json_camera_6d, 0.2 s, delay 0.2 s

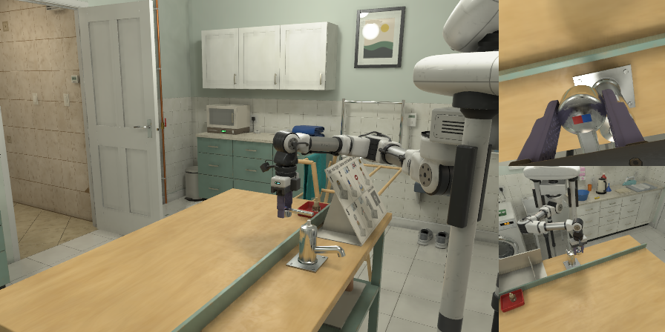R 112 145 1281, 0 98 21, 49 -18 85, 43. Base. Camera 1407, 0 -98 -21
{"arm": {"position": [0.112, 0.145, 1.281], "rotation": [-0.870, -0.109, 0.480, 0.492, -0.184, 0.851], "gripper": 0.043}, "base": [0.000, 0.000, 0.000]}

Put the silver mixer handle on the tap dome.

{"arm": {"position": [0.187, 0.147, 1.278], "rotation": [-0.870, -0.101, 0.482, 0.492, -0.183, 0.851], "gripper": 0.033}, "base": [0.000, 0.000, 0.000]}
